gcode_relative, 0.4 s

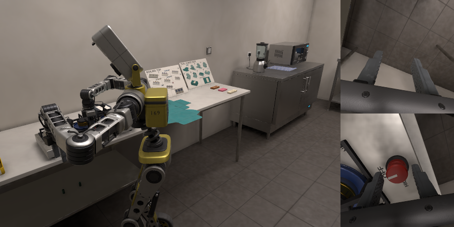R 351 -132 100, 0 0 -100, -49 87 0, 50. L 331 301 162, 0 0 -100, -82 57 0, 50. Base. Camera -182 1157 702, 4 -93 -37, -100 -3 -3

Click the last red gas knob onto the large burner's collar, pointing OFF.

T1 G91 G1 X-2.9 Y-22.1 Z53.4 A0.0 B-0.1 C-2.3 S49.6
